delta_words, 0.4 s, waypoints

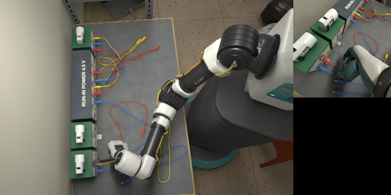R -152 1014 34, -27 89 -37, -19 33 92, 8, tips 17 30 106, 18 64 108, 7 43 74, -10 40 66, -21 39 60. Base. Camera 1094, 0 96 29, 100 0 0

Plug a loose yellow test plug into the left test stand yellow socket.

R right 37 up 3 away 23 tipaway 1 ccw 27t500500500i500500500m500501500r500500500l500500500 B500500500
